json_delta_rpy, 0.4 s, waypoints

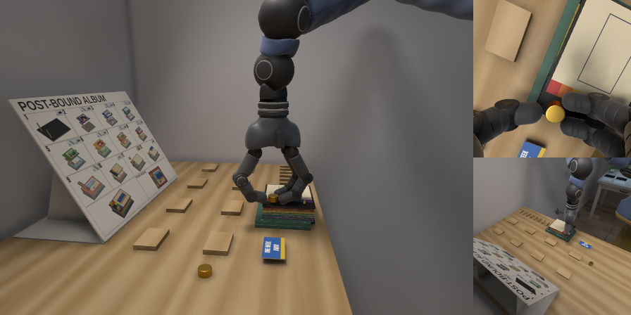R 587 -227 49, 0 0 -100, -76 -65 0, 20, tips 0 -22 158, 15 20 160, -15 20 160. Base. Camera 347 365 295, 46 -85 -23, -88 -48 -1

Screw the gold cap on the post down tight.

{"arm": {"position": {"x": -2.0, "y": 0.8, "z": -0.5}, "rotation": {"roll": 0.3, "pitch": -0.2, "yaw": 45.1}, "thumb": {"thumb_x": 0.0, "thumb_y": 0.6, "thumb_z": -0.1}, "index": {"index_x": 0.0, "index_y": -0.2, "index_z": -0.4}, "middle": {"middle_x": 0.0, "middle_y": -0.6, "middle_z": 0.1}}}
